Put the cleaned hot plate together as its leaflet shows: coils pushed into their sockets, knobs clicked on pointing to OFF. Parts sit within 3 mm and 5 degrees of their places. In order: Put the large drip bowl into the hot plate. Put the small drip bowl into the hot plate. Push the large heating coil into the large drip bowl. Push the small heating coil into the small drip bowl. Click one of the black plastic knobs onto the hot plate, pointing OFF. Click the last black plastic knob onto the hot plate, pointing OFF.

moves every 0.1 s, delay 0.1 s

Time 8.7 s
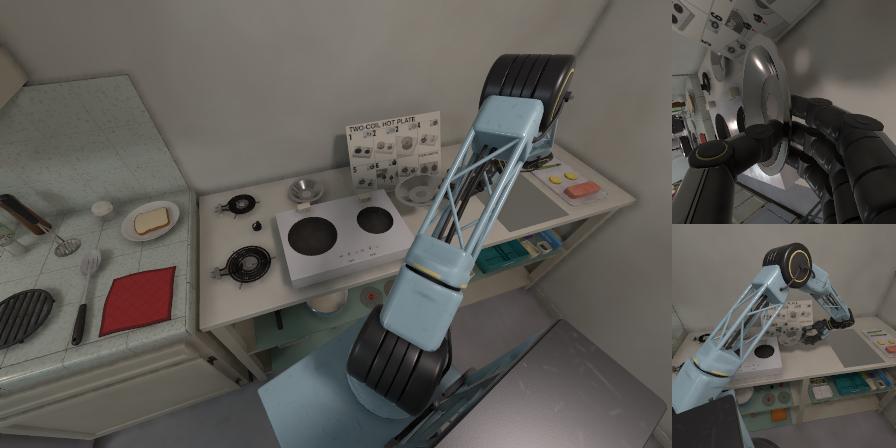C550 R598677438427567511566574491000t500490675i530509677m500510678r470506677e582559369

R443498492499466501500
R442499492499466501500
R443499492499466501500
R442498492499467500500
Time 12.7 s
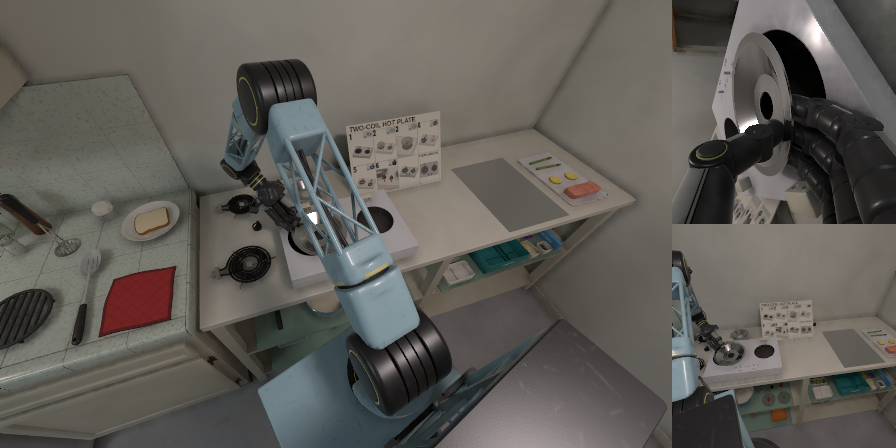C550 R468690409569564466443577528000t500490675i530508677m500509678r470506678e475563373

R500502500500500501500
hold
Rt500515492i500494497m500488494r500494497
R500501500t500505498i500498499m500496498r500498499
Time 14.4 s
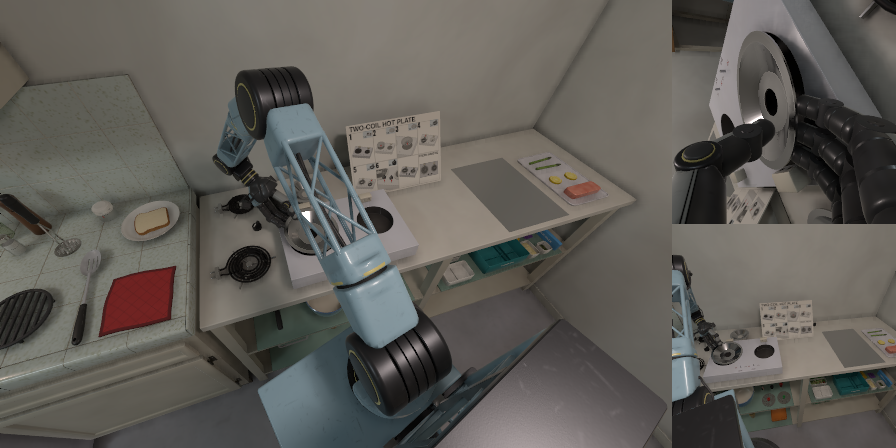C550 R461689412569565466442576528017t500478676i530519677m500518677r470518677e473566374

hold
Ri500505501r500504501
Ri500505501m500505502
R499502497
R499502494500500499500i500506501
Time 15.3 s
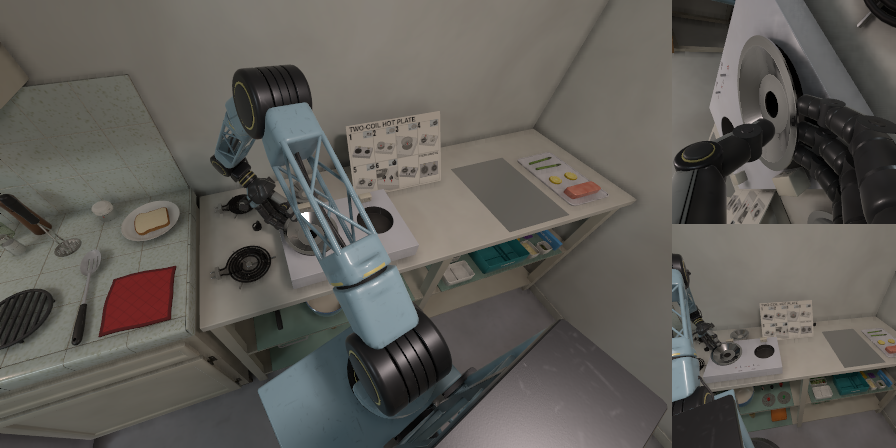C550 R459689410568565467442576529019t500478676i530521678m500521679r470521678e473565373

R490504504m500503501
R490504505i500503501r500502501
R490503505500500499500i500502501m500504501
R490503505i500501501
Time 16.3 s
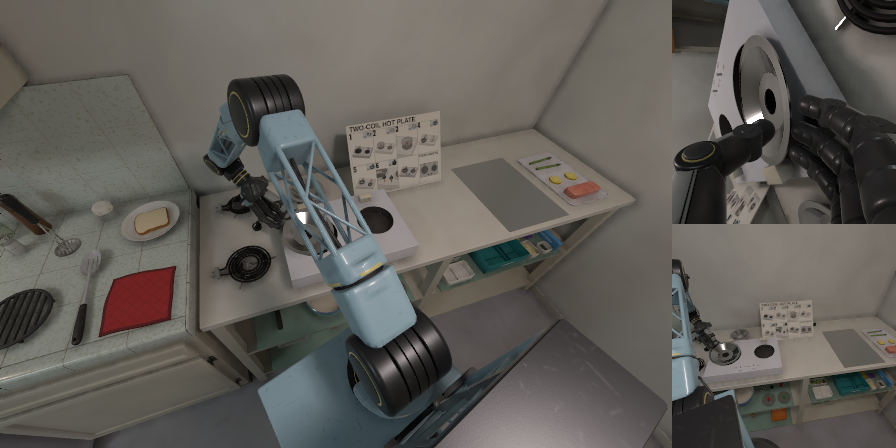C550 R453689413569564467442577529017t500478676i530522679m500518678r470518678e469569374

R494499503498500500500i500498499
R494496503i500498499r500505501
R497493502m500505501
Rm500499500r500501501
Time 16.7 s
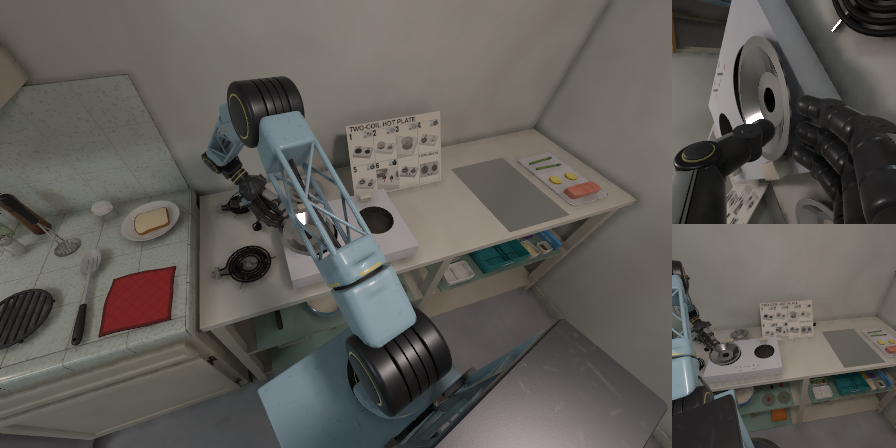C550 R452688413569564466442577528022t500478676i530521678m500524679r470522678e469571374

R500497500i500499500m500496499r500498500
Rr500497499
Rm500497499
R501500499m500498500r500498500
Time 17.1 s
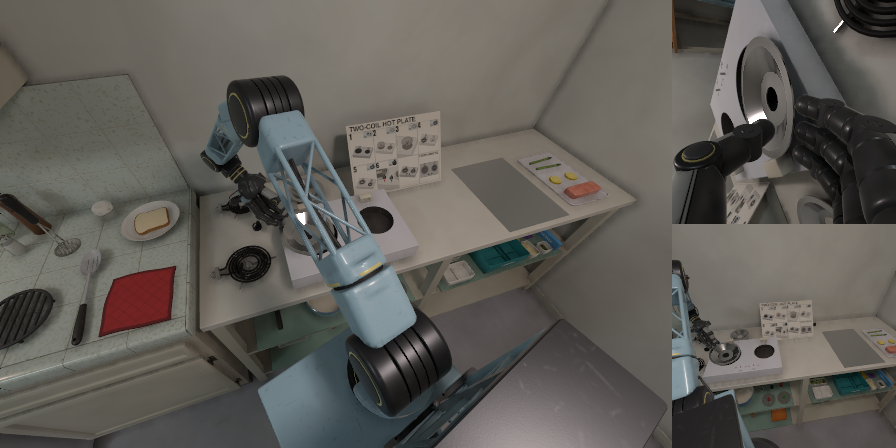C550 R451687413569564466442577528020t500478676i530520678m500521678r470521678e469570374

R503499498r500499500
R506499497
R508501496
R507505497
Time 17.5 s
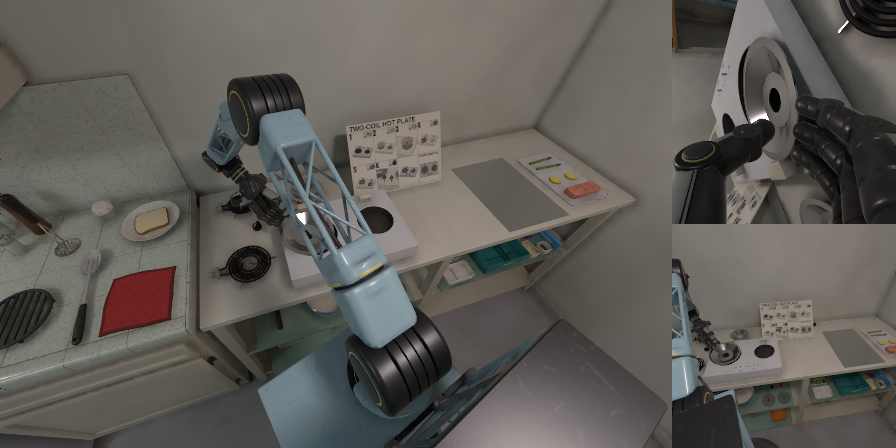C550 R453686412569564466443577528018t500478676i530520678m500520678r470520678e469569374

R506507497
R507506496
R509506495
R511506495
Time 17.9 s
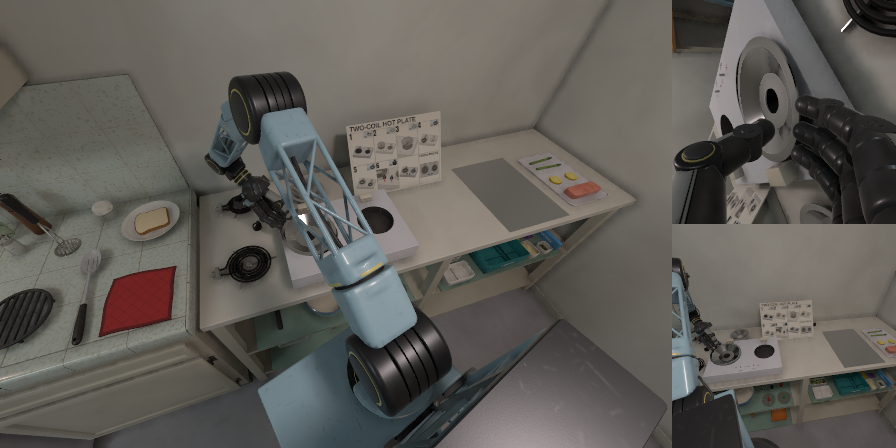C550 R455689411569564466442577528018t500478676i530520678m500520678r470520678e470568374

R511505495
R514505494
hold
hold
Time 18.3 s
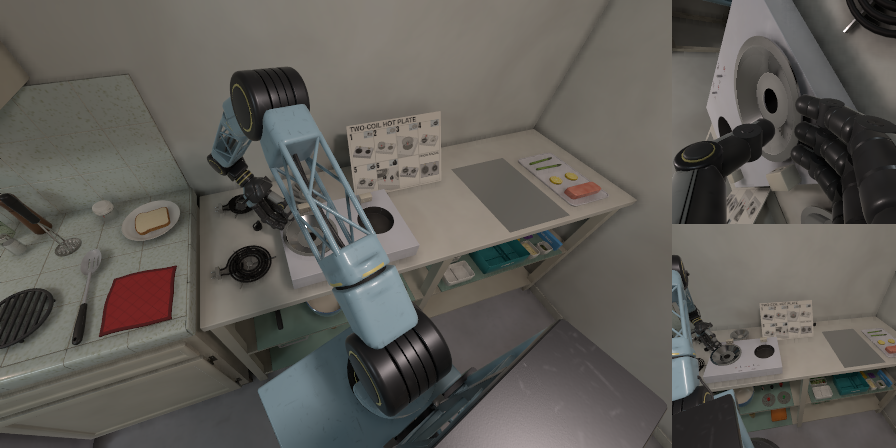C550 R457689411568566467441575529020t500478676i530520678m500521678r470519678e472566373

R507504498m500496500
R503502500
R499501502m500495500
R496499503499500497500m500495500
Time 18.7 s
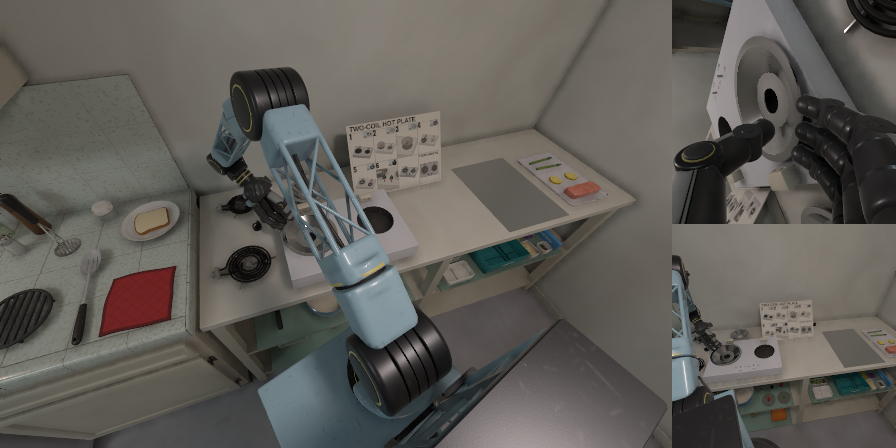C550 R456688411568566466441576528020t500478676i530520678m500521678r470520678e471566373

R497499503m500496500
R498499501m500497500
hold
R499500500
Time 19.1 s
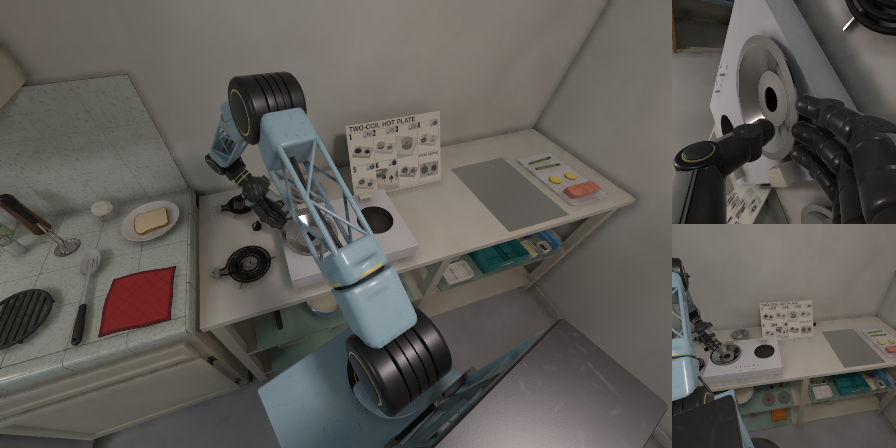C550 R455688412569564466442577528017t500478676i530520678m500518679r470520678e470568373

Rm500499500
Rm500500499
hold
Rm500502500
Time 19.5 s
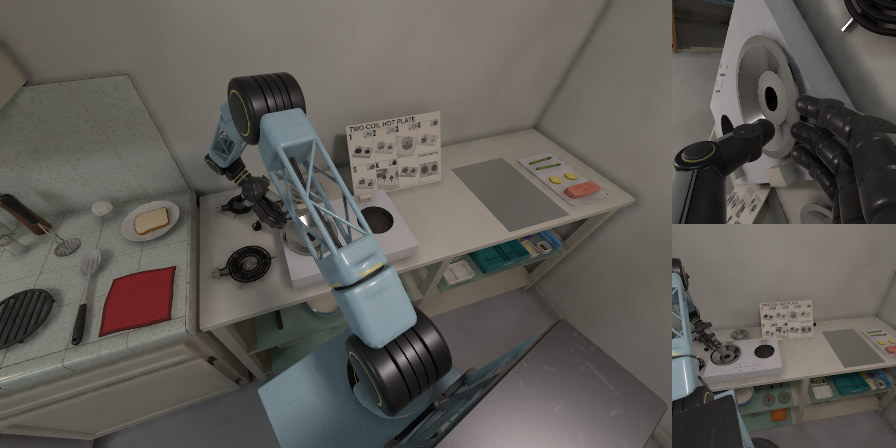C550 R455688412569564466443577528016t500478676i530520678m500517678r470520678e470569373

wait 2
R500504500
R500507500m500501500
R503506498
R506505497
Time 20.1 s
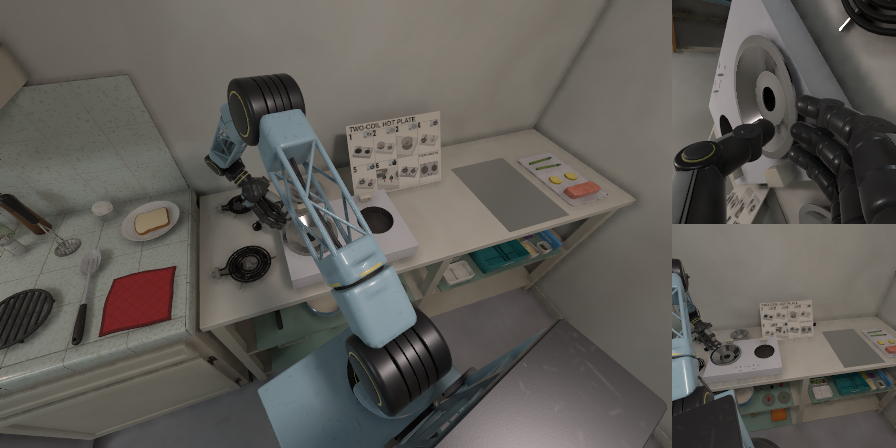C550 R454689412569564466442577528015t500478676i530520678m500516677r470516677e469569374

R508505496m500505501r500505502
R510505495
R512505494m500506501r500506502
R513505493m500505502
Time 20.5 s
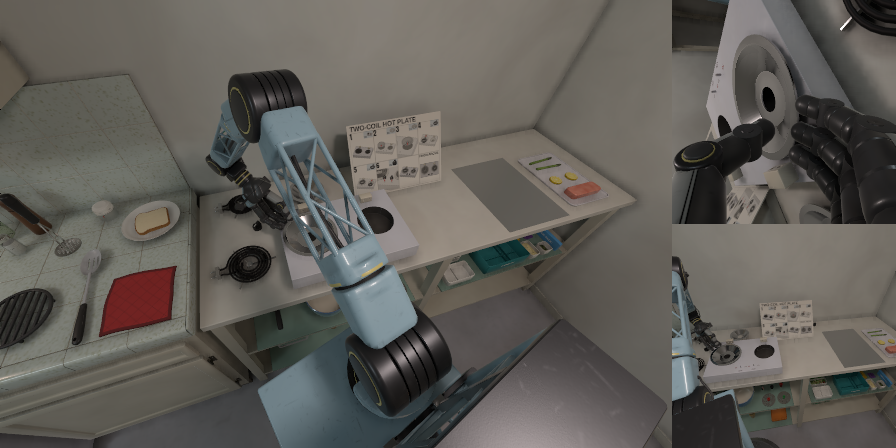C550 R456689411568566468441575529017t500478676i530520678m500518677r470518678e471567373

R513506494r500504501
Rm500503503
hold
Rm500502504
R510507495
R506505497m500501504r500501500
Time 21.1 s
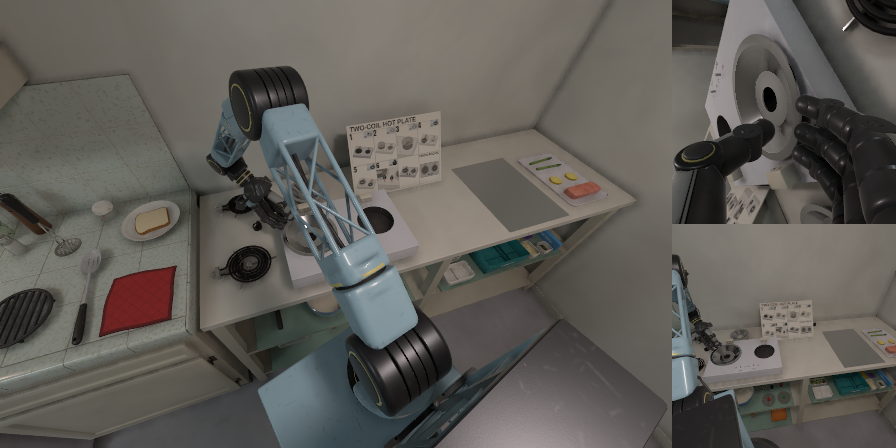C550 R456689411567567468440575529019t500478676i530520678m500521676r470521679e472565372

R501502499m500501504
R500497501m500500503
R500493501
R504492498m500499500r500499500
